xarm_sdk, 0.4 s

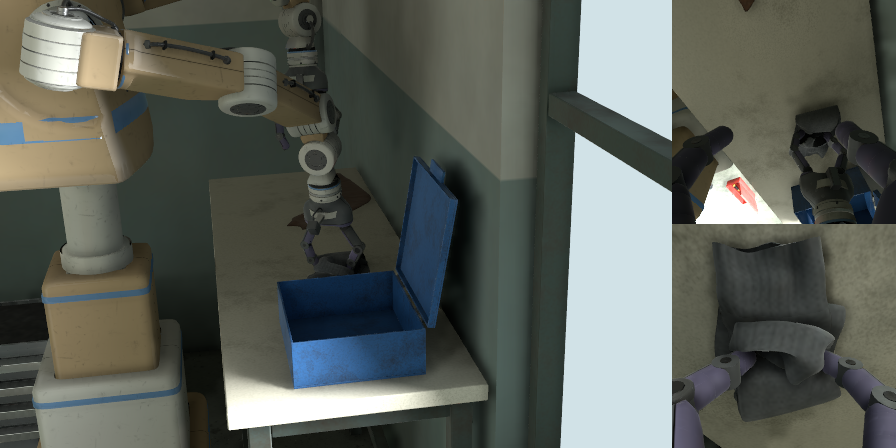R 434 3 25, 9 14 -99, -87 50 0, 43, tips 0 -30 146, 0 30 146. L 417 183 222, 0 -17 -99, 94 -33 6, 80, tips 0 48 146, 0 -48 147. Base. Camera 223 -1614 700, 13 93 -34, 99 -15 -4
right.set_servo_cartesian([433.7, 3.0, 25.0, -179.8, 9.5, -120.0])
right.set_gripper_position(289)
right.move_thumb(0.0, -29.7, 145.6)
right.move_index(0.0, 29.8, 146.1)
left.set_servo_cartesian([416.8, 182.8, 221.7, 176.5, 9.1, 69.9])
left.set_gripper_position(537)
left.move_thumb(0.0, 48.4, 146.4)
left.move_index(0.0, -47.8, 147.0)
base.move(0.0, 0.0, 0.0)

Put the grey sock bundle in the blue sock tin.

right.set_servo_cartesian([433.2, 3.6, 19.5, -180.0, 9.8, -120.0])
right.set_gripper_position(168)
right.move_thumb(0.0, -25.6, 146.4)
right.move_index(0.0, 25.9, 146.9)
left.set_servo_cartesian([416.8, 183.4, 221.4, 176.5, 9.2, 69.9])
left.set_gripper_position(540)
left.move_thumb(0.0, 47.7, 146.2)
left.move_index(0.0, -48.2, 147.0)
base.move(0.0, -0.1, 0.0)
